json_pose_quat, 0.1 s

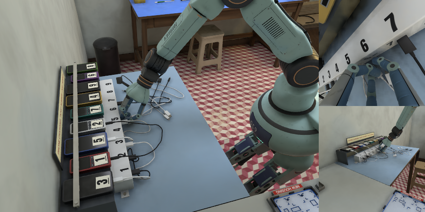R 583 -107 24, 59 22 -78, -71 -34 -62, 9, tips 0 12 124, 11 3 148, -13 6 146. Base. Camera 615 573 672, -18 -73 -66, -97 25 0
{"arm": {"position": [0.583, -0.107, 0.024], "rotation": [0.267, -0.793, 0.511, -0.197], "gripper": 0.009, "thumb": [0.000, 0.012, 0.124], "index": [0.011, 0.003, 0.148], "middle": [-0.013, 0.006, 0.146]}, "base": [0.000, 0.000, 0.000]}

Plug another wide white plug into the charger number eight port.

{"arm": {"position": [0.574, -0.110, 0.023], "rotation": [0.266, -0.793, 0.511, -0.197], "gripper": 0.012, "thumb": [0.000, 0.013, 0.126], "index": [0.010, 0.005, 0.147], "middle": [-0.015, 0.014, 0.149]}}
